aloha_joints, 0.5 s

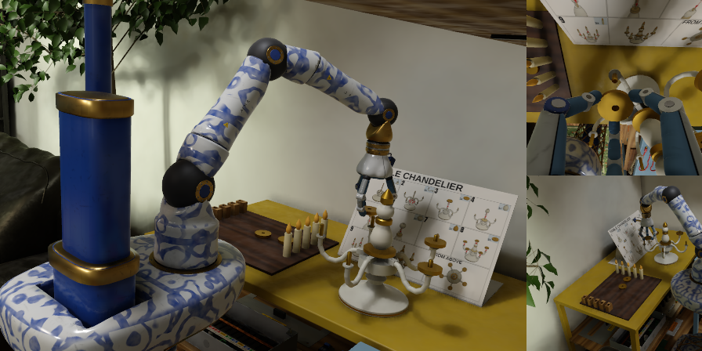R joints 2 31 -31 89 17 64 82, 513 -198 198, 0 1 -100, -48 -88 -1, 46, tips 0 -29 146, 27 16 146, -28 16 146. Torso joints 508. Base. Camera -631 -772 582, 75 62 -25, 65 -76 7
[0.037, 0.547, -0.533, 1.558, 0.304, 1.123, 1.430, 0.33, 0.000, -0.029, 0.146, 0.027, 0.016, 0.146, -0.028, 0.016, 0.146, 0.508, 0.000, 0.000, 0.000]

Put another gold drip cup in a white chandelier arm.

[0.040, 0.621, -0.521, 1.455, 0.321, 1.151, 1.468, 0.22, 0.000, -0.019, 0.142, 0.014, 0.008, 0.142, -0.015, 0.009, 0.141, 0.508, 0.000, 0.000, 0.000]
